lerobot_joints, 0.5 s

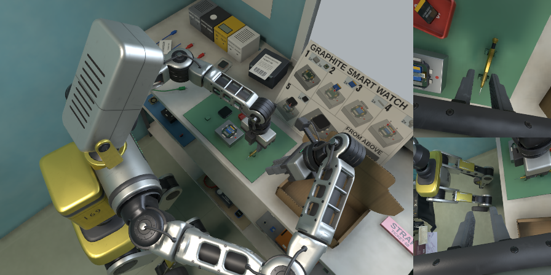R joints 104 56 -88 87 -44 106 122, 393 -232 249, -40 47 -79, 92 26 -30, 26. L joints 89 -3 -96 66 -89 84 -101, 468 -71 49, 0 0 -100, 17 -98 0, 27. Torso joints 303. Base. Camera 90 -458 1017, 22 45 -86, 85 -52 -5
{"right_j1.pos": 103.9, "right_j2.pos": 56.1, "right_j3.pos": -87.8, "right_j4.pos": 86.5, "right_j5.pos": -43.5, "right_j6.pos": 106.4, "right_j7.pos": 121.6, "right_grip.pos": 24, "left_j1.pos": 88.8, "left_j2.pos": -2.7, "left_j3.pos": -96.4, "left_j4.pos": 66.3, "left_j5.pos": -88.6, "left_j6.pos": 83.9, "left_j7.pos": -101.0, "left_grip.pos": 24, "t1.pos": 302.8, "forward.pos": 0.0, "left.pos": 0.0, "turn_left.pos": 0.0}

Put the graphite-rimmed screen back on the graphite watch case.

{"right_j1.pos": 103.9, "right_j2.pos": 56.1, "right_j3.pos": -87.8, "right_j4.pos": 86.5, "right_j5.pos": -43.5, "right_j6.pos": 106.3, "right_j7.pos": 121.6, "right_grip.pos": 24, "left_j1.pos": 91.1, "left_j2.pos": 18.3, "left_j3.pos": -95.9, "left_j4.pos": 85.3, "left_j5.pos": -88.5, "left_j6.pos": 84.5, "left_j7.pos": -103.1, "left_grip.pos": 49, "t1.pos": 302.8, "forward.pos": 0.0, "left.pos": 0.0, "turn_left.pos": 0.0}
